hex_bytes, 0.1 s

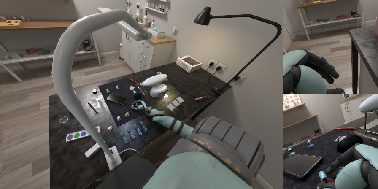R 1 558 387, -91 42 6, 6 0 100, 9, tips 13 24 105, 13 55 105, 5 37 63. L -458 461 -25, 37 82 44, 76 0 -64, 17, tips 13 -24 104, 20 -54 105, 6 -54 106. Base. Head -40 41. Camera 578, 8 74 67, 99 -11 0

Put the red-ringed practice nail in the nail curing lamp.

800800800800800800FC4800800800800800800800800800800800800800800800C8C800800800800800800800800800800800800800800
